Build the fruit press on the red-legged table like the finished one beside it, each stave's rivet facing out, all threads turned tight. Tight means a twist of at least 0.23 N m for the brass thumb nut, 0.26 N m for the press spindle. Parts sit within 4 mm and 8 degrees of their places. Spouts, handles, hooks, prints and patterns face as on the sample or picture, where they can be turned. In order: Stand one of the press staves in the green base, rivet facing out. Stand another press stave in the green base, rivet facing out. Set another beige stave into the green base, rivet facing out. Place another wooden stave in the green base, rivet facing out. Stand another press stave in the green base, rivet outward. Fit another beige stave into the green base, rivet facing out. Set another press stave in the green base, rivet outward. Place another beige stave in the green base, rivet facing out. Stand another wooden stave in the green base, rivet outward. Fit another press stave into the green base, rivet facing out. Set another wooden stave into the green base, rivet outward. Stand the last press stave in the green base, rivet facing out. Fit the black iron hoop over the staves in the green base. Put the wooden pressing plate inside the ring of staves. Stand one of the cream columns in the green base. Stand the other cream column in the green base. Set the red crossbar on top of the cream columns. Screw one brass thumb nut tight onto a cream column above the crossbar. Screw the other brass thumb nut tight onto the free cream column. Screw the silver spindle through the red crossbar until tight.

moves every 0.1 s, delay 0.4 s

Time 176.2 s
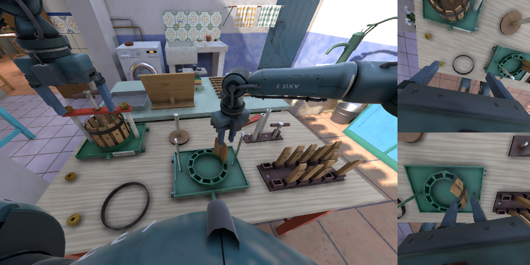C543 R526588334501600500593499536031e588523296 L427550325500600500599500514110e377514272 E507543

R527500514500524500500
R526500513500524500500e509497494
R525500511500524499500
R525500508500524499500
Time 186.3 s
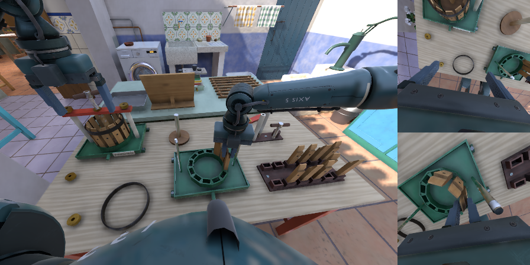C543 R527595323500600500599499487023e592521294 L427551325500600500599500514110e377514272 E507543

R500484500
R503477499500501499500
R508480496500503499500
R516487492500508500500
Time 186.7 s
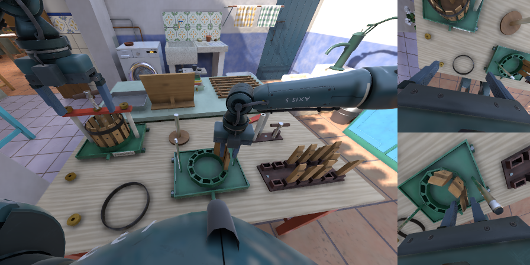C543 R527595323500600499599499487031e592521294 L427551325500600500599500514110e377514272 E507543

R526493489500513500500
R531497486500517500500e527494479
R531498486500519500500
R530499487500519500500
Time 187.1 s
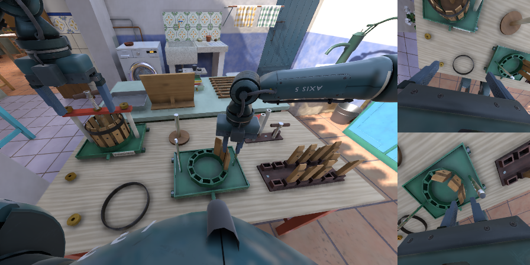C543 R528588322501600499599499485031e593518292 L427551325500600500599500514110e377514272 E507543

R529500489500519500500
R529501490500520499500
R528500492500520499500
R528500494500519500500
